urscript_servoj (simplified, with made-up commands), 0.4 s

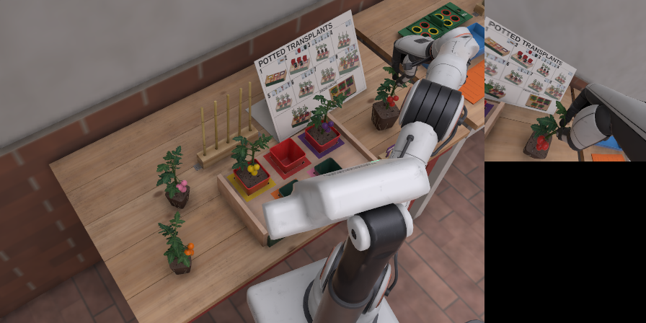R joints 51 44 72 32 48 -86, 632 -508 1019, 7 -2 -100, 99 -10 7, 0, tips 21 53 176, 23 76 178, 9 64 89, -14 61 80, -31 60 72. Torso joints 595. Base. Camera -211 353 2119, 54 -22 -82, -37 -93 0
servoj([0.8836, 0.7601, 1.2608, 0.5534, 0.8324, -1.4943])
rq_move(255)
set_thumb([0.021, 0.053, 0.176])
set_index([0.023, 0.076, 0.178])
set_middle([0.009, 0.064, 0.089])
set_ring([-0.014, 0.061, 0.080])
set_little([-0.031, 0.060, 0.072])
set_torso([0.595])
set_base([0.000, 0.000, 0.0000])

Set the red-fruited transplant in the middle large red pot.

servoj([0.9067, 0.6008, 1.3969, 0.5291, 0.8711, -1.5018])
set_thumb([0.022, 0.062, 0.173])
set_index([0.025, 0.067, 0.175])
set_ring([-0.014, 0.061, 0.079])
set_little([-0.030, 0.060, 0.072])
